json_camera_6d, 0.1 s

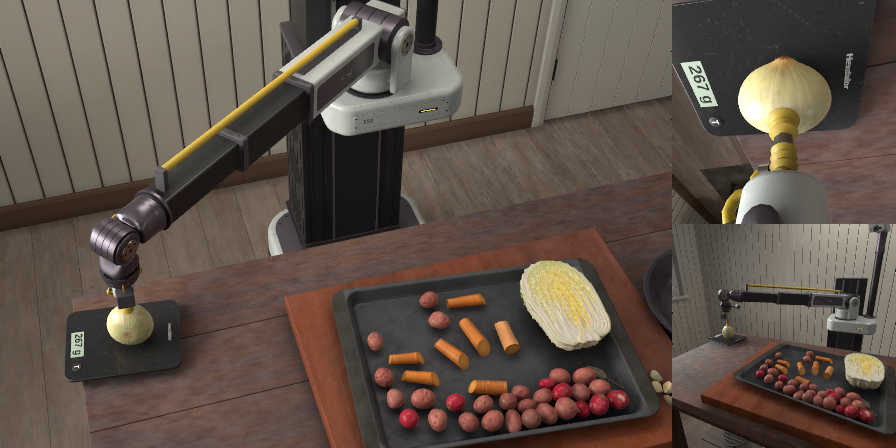R -390 159 1784, -5 67 74, 96 -18 22, 40. Camera 1482, 0 -70 -71
{"arm": {"position": [-0.390, 0.159, 1.784], "rotation": [-0.278, -0.723, 0.632, 0.959, -0.176, 0.221], "gripper": 0.040}}

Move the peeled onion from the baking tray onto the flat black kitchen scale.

{"arm": {"position": [-0.390, 0.154, 1.780], "rotation": [-0.278, -0.723, 0.632, 0.959, -0.176, 0.220], "gripper": 0.040}}
